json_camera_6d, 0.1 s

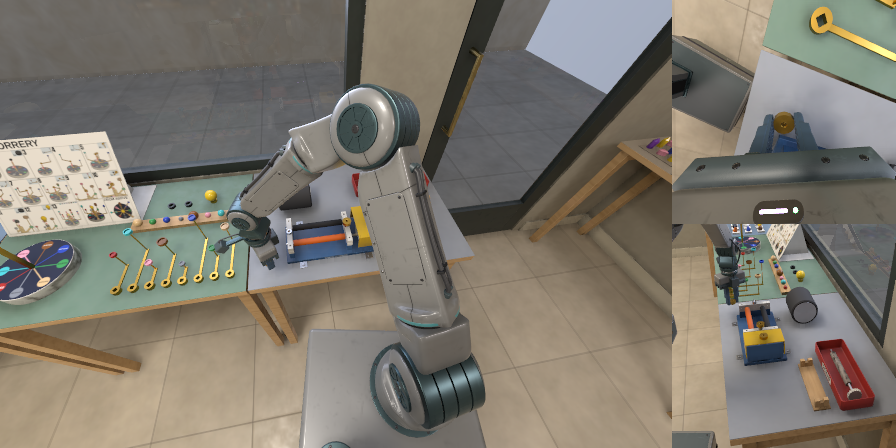R -200 110 734, 0 62 79, -57 -65 51, 26. Base. Camera 695, 0 -62 -78
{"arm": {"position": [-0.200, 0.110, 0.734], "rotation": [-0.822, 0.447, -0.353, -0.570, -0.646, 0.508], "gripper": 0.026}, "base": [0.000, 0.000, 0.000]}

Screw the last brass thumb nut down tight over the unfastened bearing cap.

{"arm": {"position": [-0.191, 0.075, 0.715], "rotation": [-0.577, 0.637, -0.510, -0.816, -0.450, 0.362], "gripper": 0.000}, "base": [0.000, 0.000, 0.000]}
